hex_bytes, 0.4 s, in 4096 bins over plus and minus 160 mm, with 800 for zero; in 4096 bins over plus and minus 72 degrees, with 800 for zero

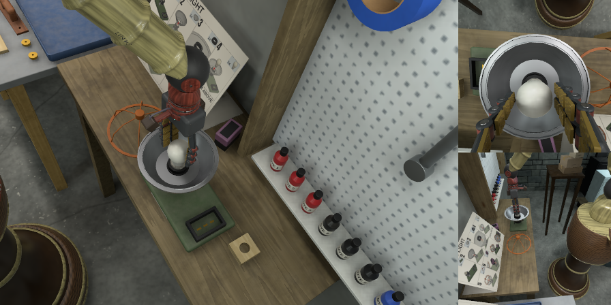R 6 811 494, 0 100 -1, -64 0 77, 65. Base. Camera 1896, 13 85 52, 99 -15 0

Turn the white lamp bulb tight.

8058007FE8038023DA9E4800800800
